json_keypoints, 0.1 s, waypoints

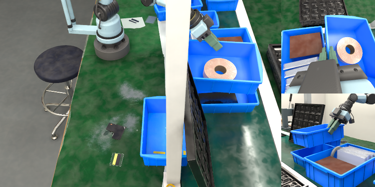R 159 448 187, 1 68 -73, 98 15 16, 12. Camera 1104 389 927, -67 -17 -73, -18 98 -6
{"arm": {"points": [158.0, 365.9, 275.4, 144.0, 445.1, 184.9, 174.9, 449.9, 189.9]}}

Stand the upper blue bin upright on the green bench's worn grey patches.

{"arm": {"points": [156.1, 356.1, 277.1, 148.8, 436.5, 187.7, 168.3, 439.6, 191.1]}}
